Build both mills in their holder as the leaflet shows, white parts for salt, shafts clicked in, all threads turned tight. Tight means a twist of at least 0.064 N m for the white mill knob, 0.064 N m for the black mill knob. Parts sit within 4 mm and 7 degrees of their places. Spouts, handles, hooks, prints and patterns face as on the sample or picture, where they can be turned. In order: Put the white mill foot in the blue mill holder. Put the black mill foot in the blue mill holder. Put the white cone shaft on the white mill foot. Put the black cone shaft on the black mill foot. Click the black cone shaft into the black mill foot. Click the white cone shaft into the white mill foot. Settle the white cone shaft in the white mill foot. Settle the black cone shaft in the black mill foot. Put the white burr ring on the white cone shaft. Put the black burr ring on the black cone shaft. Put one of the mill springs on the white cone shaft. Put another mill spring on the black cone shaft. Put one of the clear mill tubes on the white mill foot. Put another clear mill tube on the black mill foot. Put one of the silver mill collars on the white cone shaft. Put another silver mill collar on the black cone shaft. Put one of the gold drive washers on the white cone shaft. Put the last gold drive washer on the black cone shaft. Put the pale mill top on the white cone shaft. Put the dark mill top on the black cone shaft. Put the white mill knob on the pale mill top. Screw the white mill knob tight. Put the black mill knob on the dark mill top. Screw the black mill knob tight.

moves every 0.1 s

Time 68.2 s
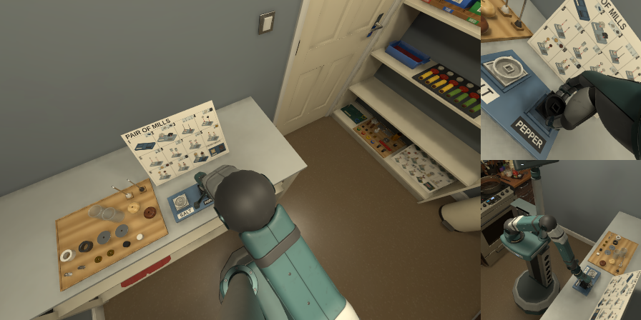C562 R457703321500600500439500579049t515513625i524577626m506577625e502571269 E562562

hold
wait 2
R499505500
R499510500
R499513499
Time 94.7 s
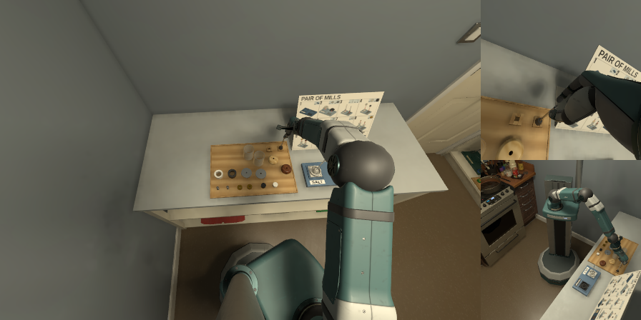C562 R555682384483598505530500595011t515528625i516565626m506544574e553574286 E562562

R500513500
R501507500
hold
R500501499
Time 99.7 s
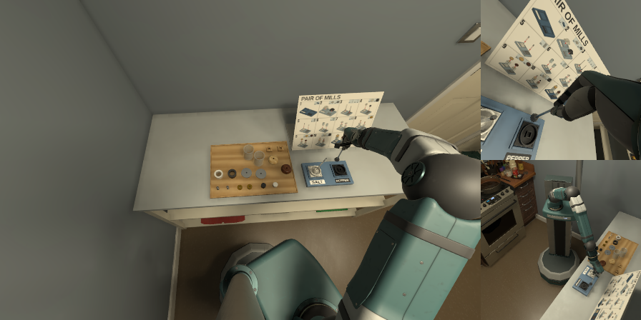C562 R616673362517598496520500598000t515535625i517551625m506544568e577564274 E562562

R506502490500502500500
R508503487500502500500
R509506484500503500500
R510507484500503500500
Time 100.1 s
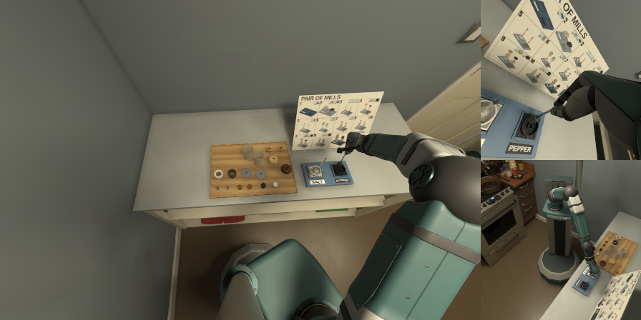C562 R620675356517598496523500597000t515535625i517551625m506544568e578563272 E562562

R509508487500502500500
R506508491
R503508495500501500500
R501507498
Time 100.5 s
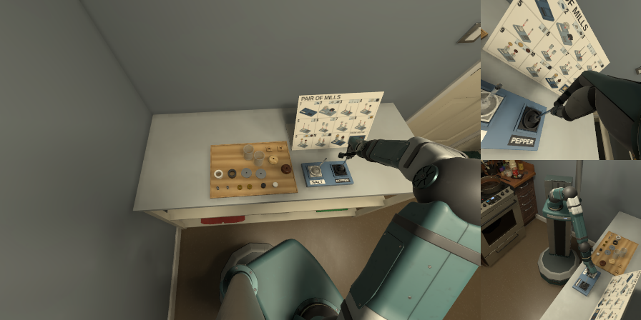C562 R622679353517598495525500597000t515535625i517551625m506544568e580563272 E562562

R501505500
R501503500
R503501498
R505499497500501500500
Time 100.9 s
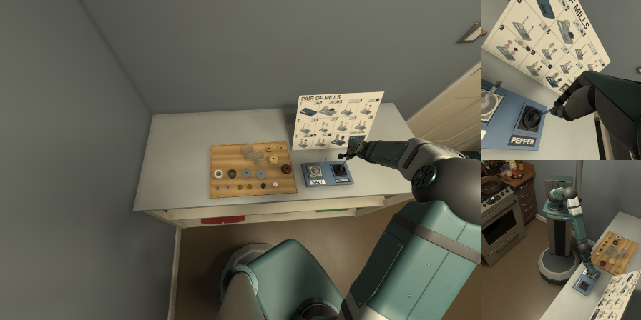C562 R623680353517598495526500597000t515535625i517551625m506544568e581564272 E562562

R508499496500502500500
R510499496
R509499496500501500500
R506500497500501500500
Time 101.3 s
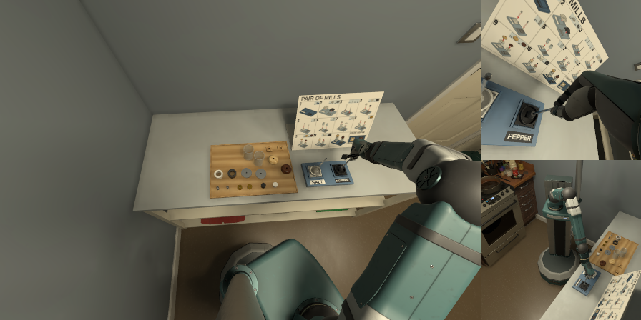C562 R626679352517598495528500596000t515535625i517551625m506544568e582564271 E562562

R504500498
hold
hold
hold
R500502500
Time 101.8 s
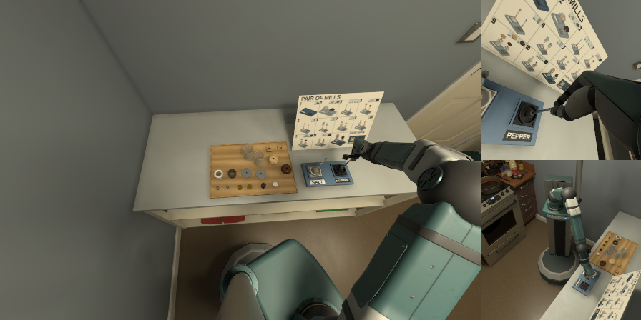C562 R627679351517598495528500596000t515535625i517551625m506544568e583564271 E562562

R500503500
R500504500
R500504499
R500504499
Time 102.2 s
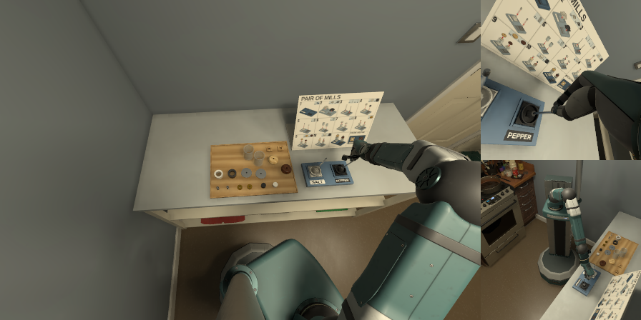C562 R626681351517598495528500596000t516538624i517549625m506544568e583565271 E562562

Rt500507499i501497499
hold
hold
Rt500506499i500499500m500500501
Rt500504499i499501500m500500502
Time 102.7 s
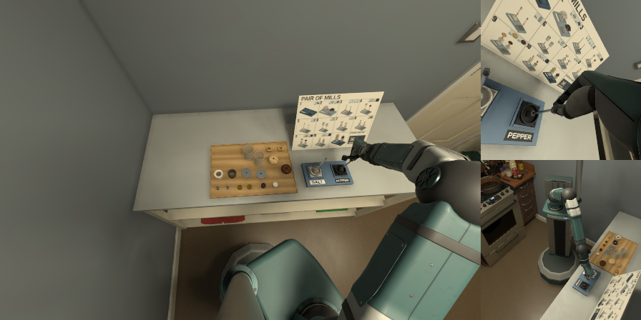C562 R626681351517598495528500596000t515539625i517550625m506544568e583565272 E562562

Rt500498499i499507501m500500504
Rt500492500i498513501m500500505
Rt500490499i498515500m500500505
Rm500500503
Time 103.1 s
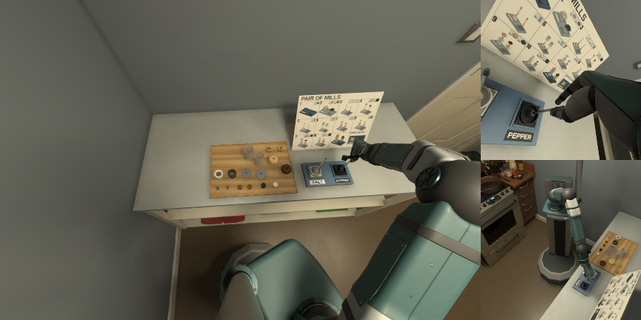C562 R627681351517598495528500596006t515532624i516561626m506544574e583565272 E562562

Rt500495500
hold
hold
R500497500
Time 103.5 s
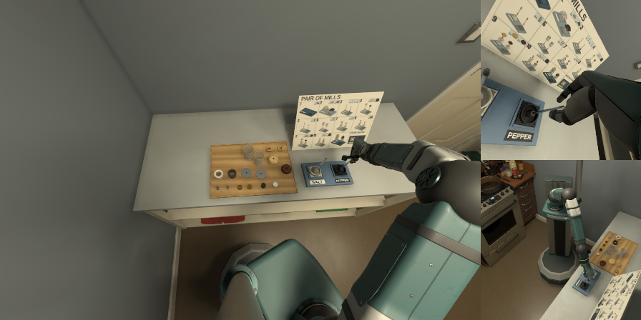C562 R626681351517598495528500596011t515528625i515565625m506544574e583565272 E562562

R500492500
R500486500500501501500
R500481500501502501500
R501480500502505503500
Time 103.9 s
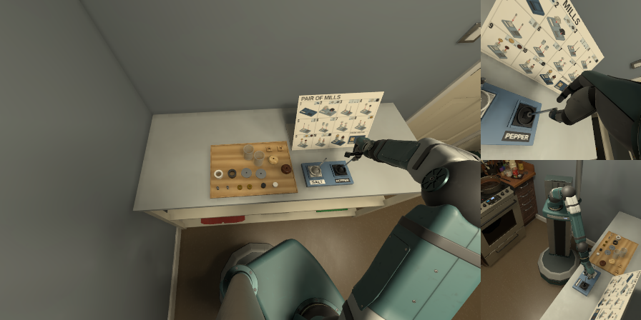C562 R626674351516599496530499595011t515528625i515565625m506544574e582562270 E562562

R501482499502509506500
R502485499503511508500
R502487499504512508500
R502489499504511507500
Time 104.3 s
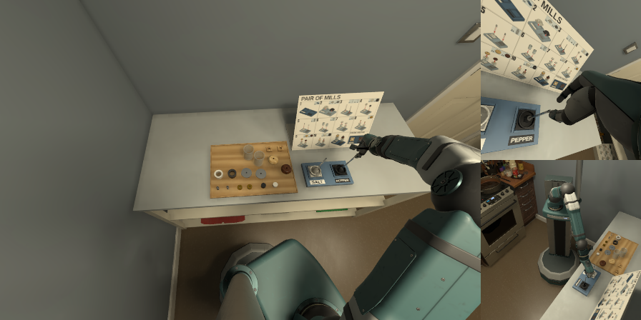C562 R627668351504600499545499589011t515528625i515565625m506544574e581559267 E562562

R501491500502509506500
R500495500501505504500
hold
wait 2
Rt504502500i500504501m500500501
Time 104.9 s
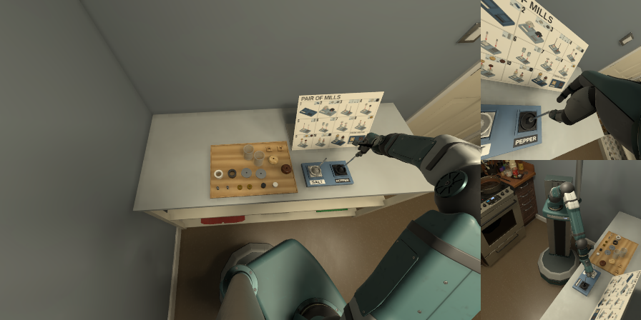C562 R627667351500600500551500586011t515528625i515565625m506544574e581557266 E562562

Rt528514497i499524501m499501514
Rt547533485i501550493m497530546
Rt547550468i505564479m495582544
Rt523558457i510552475m497602516
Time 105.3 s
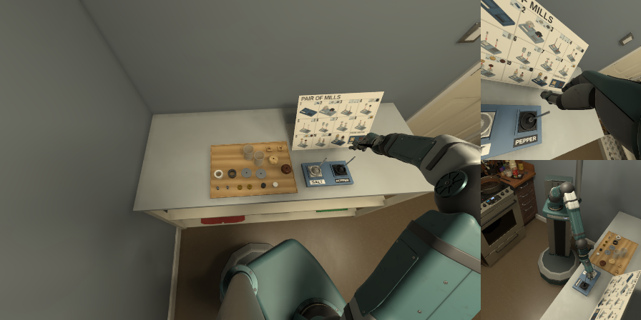C562 R627667351500600500551500586020t560555613i516610621m504569620e581557266 E562562

Rt497548461m501580488
Rt487530476i507511490
Rt490513489i504506493m502511491
Rt494505497i502505495m501507493
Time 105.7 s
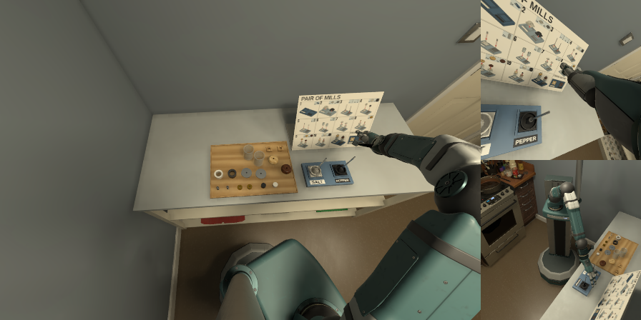C562 R627667351500600500551500586027t559602574i526640601m504648608e581557266 E562562

R501502500501500499500t496501500i501504496m500505494
R501506502503500498500
R502513504507500496500
R503520506511500494500
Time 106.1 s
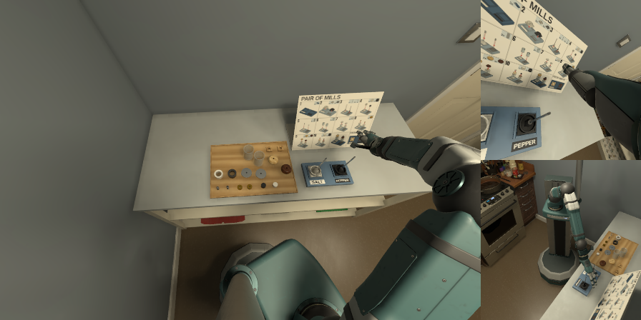C562 R627669352503600505551495586030t555604574i526644597m504653602e581559267 E562562

R504525507513500492500t501500500
R505528507514500491500t500501500
R504529507515500491500
R504529508515500491500
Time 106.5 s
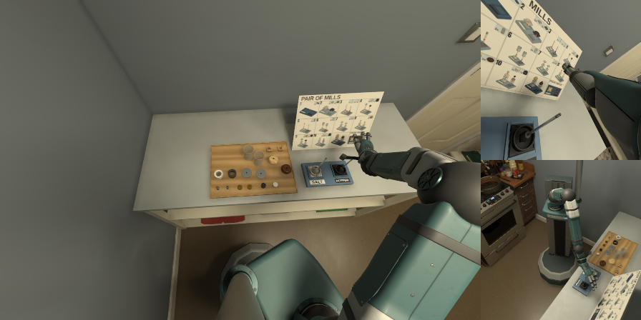C562 R629680356514596524549472583030t556604574i526644597m504653602e584567272 E562562

R504526507513500492500
R503521506511500494500t501500500
R502514504508500496500
R501508502504500497500
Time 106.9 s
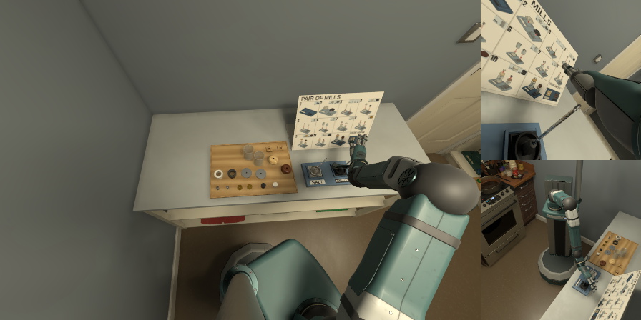C562 R631689359523589539546455577030t556604574i526644597m504653602e587578277 E562562

R501504501t497501500
hold
hold
Rt501500500
hold
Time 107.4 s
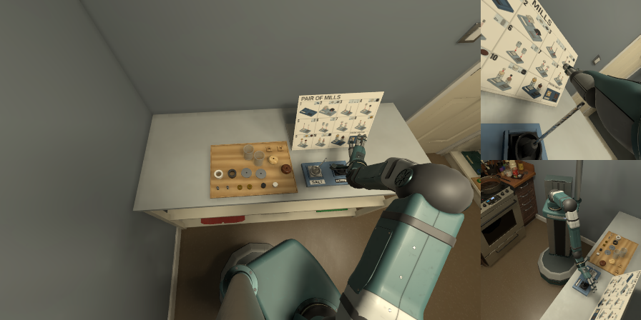C562 R631690360524589540545453576029t555604574i526644597m504653602e588580278 E562562

hold
R500505500501500500500t501499500
R501511499
R501515499500500500500
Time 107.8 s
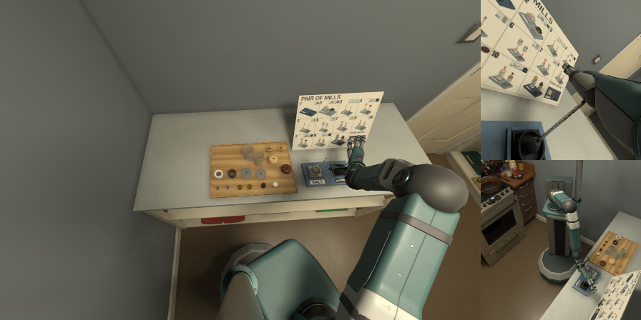C562 R631693359524588541545453576030t556604574i526644597m504653602e588582278 E562562

R501515500
R500513499
R500510499t500501500
R501509498
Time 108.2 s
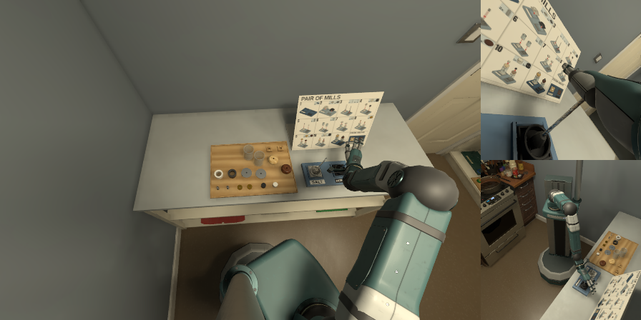C562 R632697360524588541545453576030t556604574i526644597m504653602e589586280 E562562

R501512498
R500514497500500500500
R499515497
R500516498
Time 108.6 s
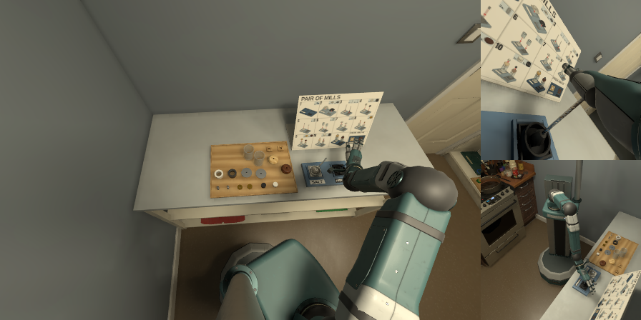C562 R632698360524589540545454576029t556604574i526644597m504653602e590586280 E562562

hold
hold
hold
R499509499
R498502499
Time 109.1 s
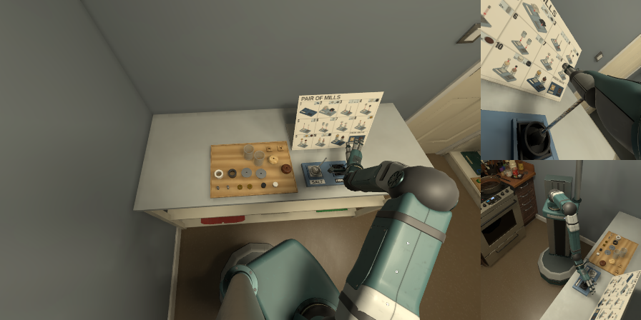C562 R632698359523589539546455577029t556604574i526644597m504653602e589586280 E562562

R496491500
R492481500502499499500
R479481499502497499500
R466489499501495499500
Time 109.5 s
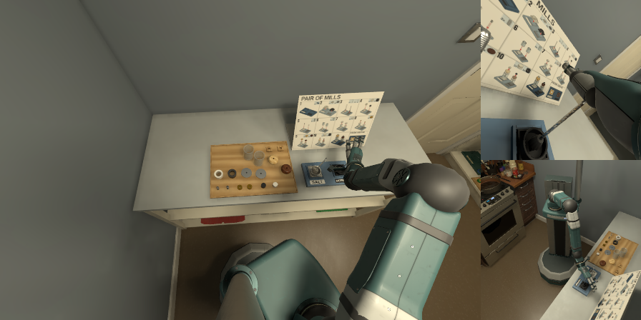C562 R627692359523589540544454577029t556604574i526644597m504653602e586580279 E562562

R459496500501494500500
R457498500500493500500
R457498500500493500500
R459498500500493500500
